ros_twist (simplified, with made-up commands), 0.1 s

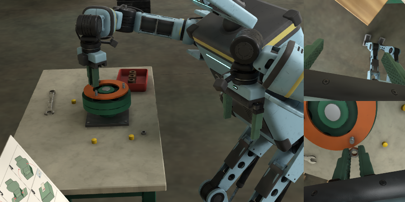R 559 -201 172, 0 -1 -100, -27 96 -1, 16. L 361 393 249, 0 0 -100, 0 -100 0, 110. Base. Camera 993 1224 817, -38 -82 -44, -90 43 -2

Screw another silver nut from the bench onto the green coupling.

right_twist: {linear: {x: -0.013, y: -0.012, z: -0.067}, angular: {x: -0.02, y: 0.02, z: 0.82}}
right_gripper: {position: 0.008}
left_twist: {linear: {x: 0.000, y: 0.000, z: 0.000}, angular: {x: 0.00, y: 0.00, z: 0.00}}
left_gripper: {position: 0.110}
cmd_vel: {linear: {x: 0.000, y: 0.000}, angular: {z: 0.00}}
